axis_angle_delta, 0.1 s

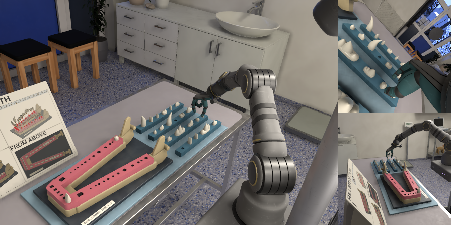R 512 -346 884, 0 0 -100, 100 1 0, 17, tips 13 19 105, 13 60 105, 6 37 62. Base. Camera -83 648 1608, 51 -67 -54, -77 -64 7

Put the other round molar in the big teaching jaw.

position: 0.0 0.1 -0.4; gripper: 1.7; thumb: 0.0 0.0 0.0; index: 0.0 0.0 0.0; middle: 0.0 0.0 0.0
base: 0.0 0.0 0.0
